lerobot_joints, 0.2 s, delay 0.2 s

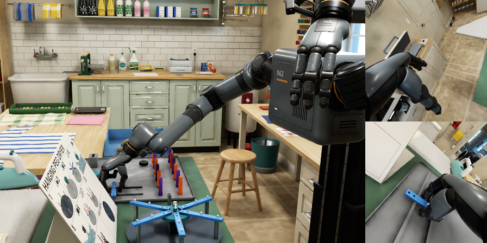R joints 21 61 -48 97 23 -49 65, 599 -333 23, 2 -1 -100, 98 -19 2, 25, tips 17 26 124, 25 67 125, 6 67 124, -13 40 66. L joints 69 147 -38 144 108 -79 71, 361 397 480, -1 0 -100, -73 -69 0, 96, tips 17 13 122, 29 -106 123, 6 -107 125, -18 -107 121. Torso joints 801. Base. Camera 808 1005 605, -31 -92 -24, -95 32 2
{"right_j1.pos": 21.3, "right_j2.pos": 60.6, "right_j3.pos": -48.0, "right_j4.pos": 96.7, "right_j5.pos": 22.7, "right_j6.pos": -48.7, "right_j7.pos": 65.0, "right_grip.pos": 26, "right_thumb_x.pos": 17.0, "right_thumb_y.pos": 26.1, "right_thumb_z.pos": 123.7, "right_index_x.pos": 25.3, "right_index_y.pos": 67.0, "right_index_z.pos": 125.1, "right_middle_x.pos": 5.6, "right_middle_y.pos": 67.3, "right_middle_z.pos": 124.4, "right_ring_x.pos": -13.1, "right_ring_y.pos": 40.4, "right_ring_z.pos": 66.2, "left_j1.pos": 69.2, "left_j2.pos": 146.7, "left_j3.pos": -37.6, "left_j4.pos": 144.0, "left_j5.pos": 108.3, "left_j6.pos": -78.9, "left_j7.pos": 71.3, "left_grip.pos": 100, "left_thumb_x.pos": 16.9, "left_thumb_y.pos": 12.7, "left_thumb_z.pos": 122.0, "left_index_x.pos": 29.1, "left_index_y.pos": -106.0, "left_index_z.pos": 123.5, "left_middle_x.pos": 5.6, "left_middle_y.pos": -106.9, "left_middle_z.pos": 124.6, "left_ring_x.pos": -18.0, "left_ring_y.pos": -107.0, "left_ring_z.pos": 121.0, "t1.pos": 801.5, "forward.pos": 0.0, "left.pos": 0.0, "turn_left.pos": 0.0}

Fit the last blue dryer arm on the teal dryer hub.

{"right_j1.pos": 21.4, "right_j2.pos": 60.6, "right_j3.pos": -48.0, "right_j4.pos": 96.7, "right_j5.pos": 22.7, "right_j6.pos": -48.7, "right_j7.pos": 65.0, "right_grip.pos": 12, "right_thumb_x.pos": 17.1, "right_thumb_y.pos": 33.2, "right_thumb_z.pos": 123.7, "right_index_x.pos": 24.5, "right_index_y.pos": 58.7, "right_index_z.pos": 124.7, "right_middle_x.pos": 5.6, "right_middle_y.pos": 60.0, "right_middle_z.pos": 124.5, "right_ring_x.pos": -13.4, "right_ring_y.pos": 40.7, "right_ring_z.pos": 65.9, "left_j1.pos": 69.2, "left_j2.pos": 146.7, "left_j3.pos": -37.6, "left_j4.pos": 144.0, "left_j5.pos": 108.3, "left_j6.pos": -78.9, "left_j7.pos": 71.3, "left_grip.pos": 100, "left_thumb_x.pos": 16.9, "left_thumb_y.pos": 12.7, "left_thumb_z.pos": 122.0, "left_index_x.pos": 29.1, "left_index_y.pos": -106.0, "left_index_z.pos": 123.5, "left_middle_x.pos": 5.6, "left_middle_y.pos": -106.9, "left_middle_z.pos": 124.6, "left_ring_x.pos": -18.0, "left_ring_y.pos": -107.0, "left_ring_z.pos": 121.0, "t1.pos": 801.5, "forward.pos": 0.0, "left.pos": 0.0, "turn_left.pos": 0.0}
